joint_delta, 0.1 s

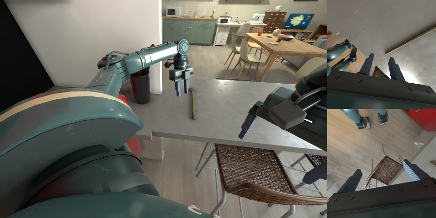R joints 105 6 -81 98 -74 99 -86, 348 54 1174, 0 0 -100, 0 100 0, 110. L joints 80 64 -74 67 97 -95 -90, 496 463 1049, -2 -23 -97, 100 -6 -1, 40. Torso joints 474. Camera 81 68 1412, 46 61 -64, 80 -60 0

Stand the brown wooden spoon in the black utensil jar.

L494440480457431521389500
